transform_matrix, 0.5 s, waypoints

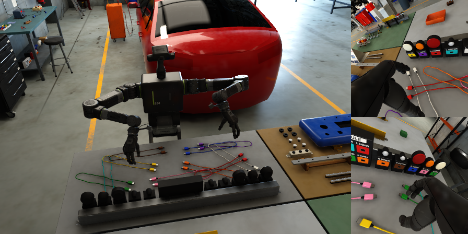R 513 -189 131, 5 12 -99, 91 -42 -1, 50, tips 15 15 124, 23 79 125, 6 79 125, -10 40 66, -22 39 60. L 441 368 216, 8 -10 -99, -77 -64 0, 96, tips 15 12 123, 24 -105 124, 6 -106 125, -10 -40 66, -21 -39 60. Base. Camera 1716 -26 1191, -83 5 -55, 9 100 -3
right matrix: 0.415 0.909 0.051 0.513 0.900 -0.418 0.123 -0.189 0.133 -0.005 -0.991 0.131; gripper: 0.050; thumb: 0.015 0.015 0.124; index: 0.023 0.079 0.125; middle: 0.006 0.079 0.125; ring: -0.010 0.040 0.066; little: -0.022 0.039 0.060
left matrix: 0.637 -0.766 0.083 0.441 -0.759 -0.642 -0.104 0.368 0.133 0.003 -0.991 0.216; gripper: 0.096; thumb: 0.015 0.012 0.123; index: 0.024 -0.105 0.124; middle: 0.006 -0.106 0.125; ring: -0.010 -0.040 0.066; little: -0.021 -0.039 0.060
base: 0.000 0.000 0.000

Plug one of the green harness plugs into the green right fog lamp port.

right matrix: 0.414 0.909 0.051 0.513 0.900 -0.417 0.124 -0.189 0.134 -0.005 -0.991 0.131; middle: 0.006 0.080 0.125; little: -0.021 0.039 0.059
left matrix: 0.637 -0.767 0.083 0.441 -0.760 -0.642 -0.104 0.367 0.132 0.003 -0.991 0.216; index: 0.024 -0.106 0.124; little: -0.021 -0.039 0.059
base: 0.046 -0.083 0.071
